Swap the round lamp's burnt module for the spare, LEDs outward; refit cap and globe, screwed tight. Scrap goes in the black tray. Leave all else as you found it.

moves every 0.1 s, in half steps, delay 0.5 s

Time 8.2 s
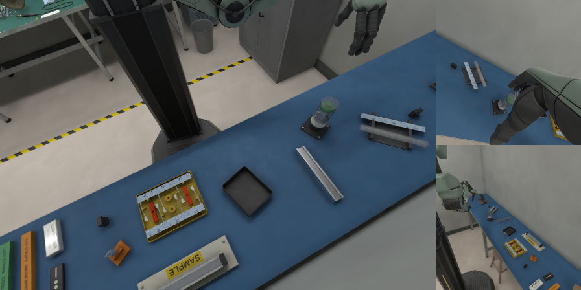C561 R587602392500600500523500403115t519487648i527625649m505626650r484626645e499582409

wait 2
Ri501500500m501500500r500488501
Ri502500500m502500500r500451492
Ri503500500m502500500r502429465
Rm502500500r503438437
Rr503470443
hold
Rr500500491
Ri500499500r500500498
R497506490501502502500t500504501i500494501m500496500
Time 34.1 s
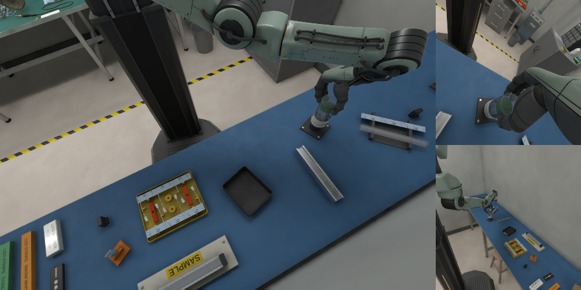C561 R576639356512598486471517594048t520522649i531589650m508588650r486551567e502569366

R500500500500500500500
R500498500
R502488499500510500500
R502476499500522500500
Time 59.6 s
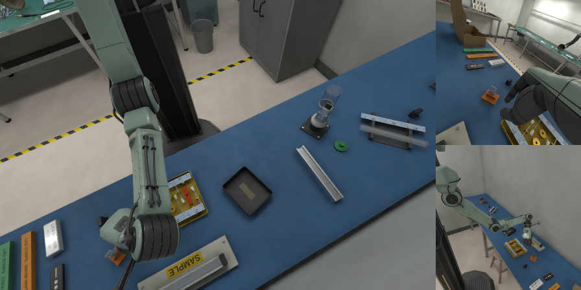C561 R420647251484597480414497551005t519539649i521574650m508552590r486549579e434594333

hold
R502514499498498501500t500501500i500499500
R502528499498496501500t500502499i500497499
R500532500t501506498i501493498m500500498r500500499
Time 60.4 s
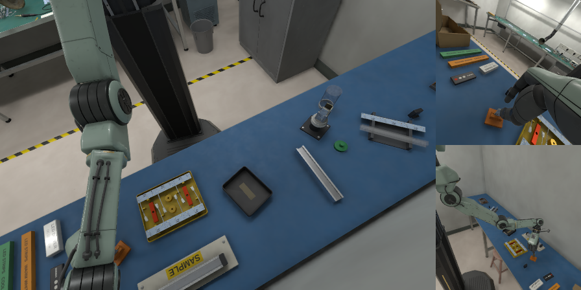C561 R403648246484598490427495568005t520539649i521574650m508552590r486549579e426581318

Rt500501501i500498501
Rt500504500i501496500
R500500500t500505500i501494500
Rt500504500i501495500
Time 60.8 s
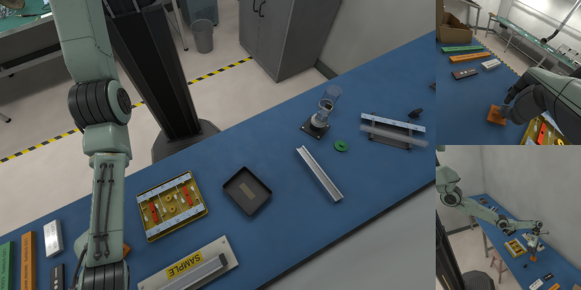C561 R403655246484598490426495567000t520542648i522569650m508552589r486549579e426580317

Rt500504500
Rt500504500
Rt501509497i502488496m500500499r500500499
R500498500t502519492i504478491m500500496r500500496
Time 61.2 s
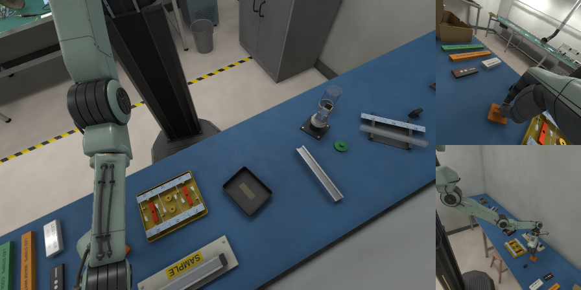C561 R404656246484598489426495567000t520544649i522567650m508552589r486549580e426580317

R500486500t503526488i505471486
R500474500m500500496r500500496
R500468500500496500500t503526489m500500496r500500497
R500466500500490500500i505473488m500500496r500500497
R500472500500478500500m500500496r500501497
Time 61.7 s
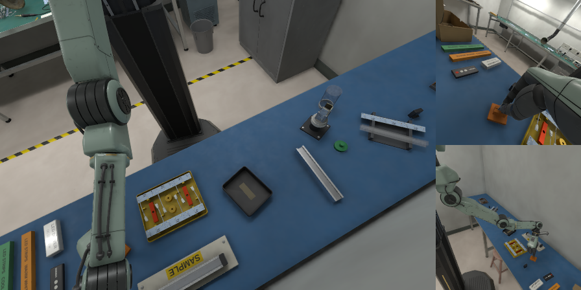C561 R404656246484598489426495567000t520548649i523564651m508552589r486549580e426580317

R498478501500466500500t504526489m500500496r500501497
R500480503498460501500
R500480503498462501500m500500496r500501497
R498486501501470502500
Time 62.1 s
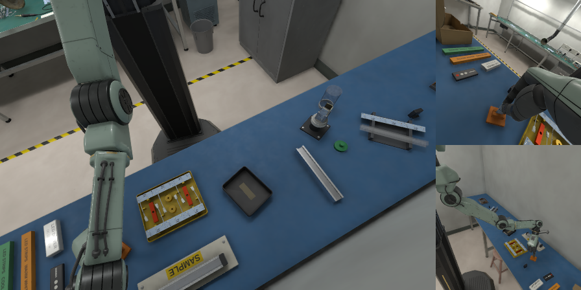C561 R404651246484598489425495566000t519548648i523562650m508552584r486549575e426582319

R499492498501480502500m500501498r500501497
R502496499
hold
hold
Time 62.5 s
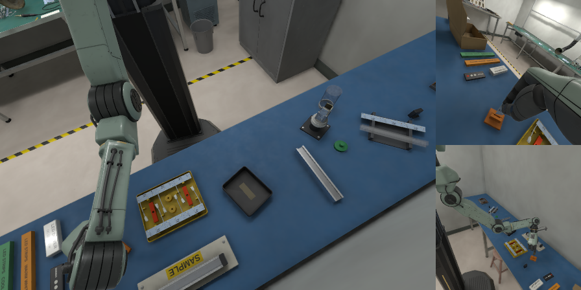C561 R404646246487598485412496547000t519548648i523561650m508552579r486550571e426593329

hold
R515498511500492500500
R535494526500484500500
R556492539498476501500
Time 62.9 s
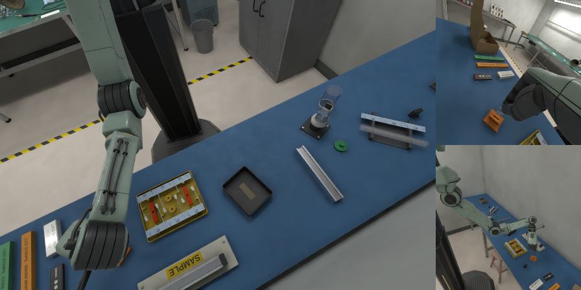C561 R404643246489598484405495532000t519548648i523561650m508553576r486551568e425597334

R572490549498470501500
R580490556500466500500
R583488559500464500500
R583488559500464500500
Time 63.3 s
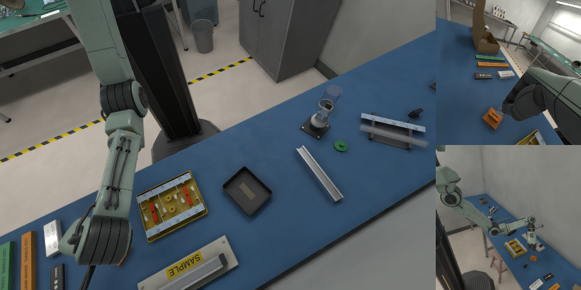C561 R406643248490598484404495528000t519548648i523561650m508553576r486551568e426598335

R584490557500464500500
R584490557502464499500
R585490559502464499500
R584490557502464499500
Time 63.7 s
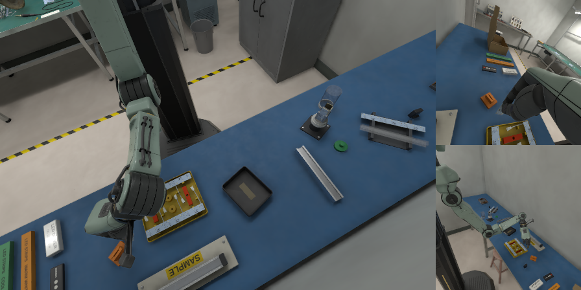C561 R422640259494598481400495505000t519548648i523561650m508553576r486551568e429607349

R584488557502464499500
R584488557500464500500t505527488i505474488m500501499r500501500
R584490557500464500500
R586490556502462499500
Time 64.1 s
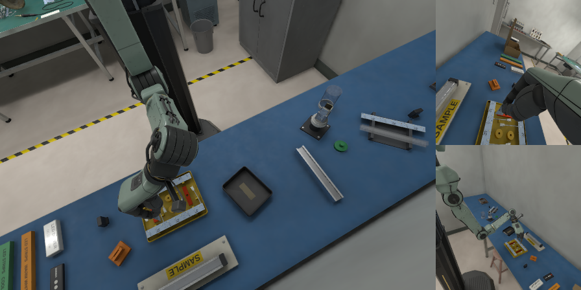C561 R441638272499598480403494478000t519548648i523561650m508553576r486551568e431613364

R586488556502462499500
R586488556500464497500
R586490556500464497500
R586488556502464499500
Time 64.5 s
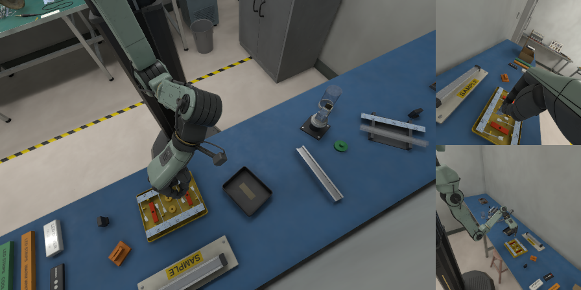C561 R457635283503598480411494455000t519548648i523561650m508554576r486551568e432616375

R586488556502464499500
R584488555502462499500
R586490556502462499500
R586488556502464499500
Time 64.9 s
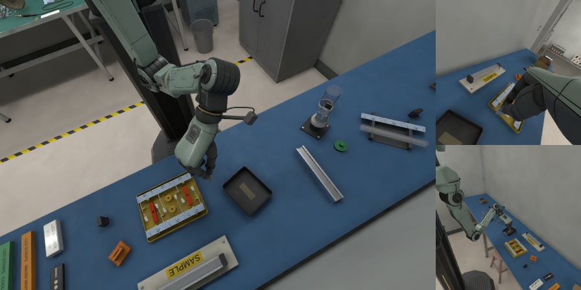C561 R479632298510598481429494429000t519548648i522562650m508554576r486552568e432617382

R586488556500464497500
R586488556500464497500
R586488556502462499500
R587488555502462499500
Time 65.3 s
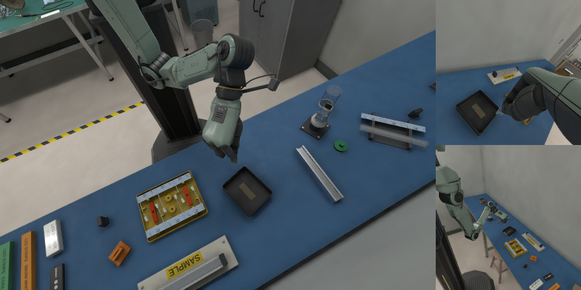C561 R497630311514598485452493413000t519548648i522562650m508554576r486552568e434617385

R587488555502464499500
R586488556502464499500
R589488556502462499500
R587488555500462497500
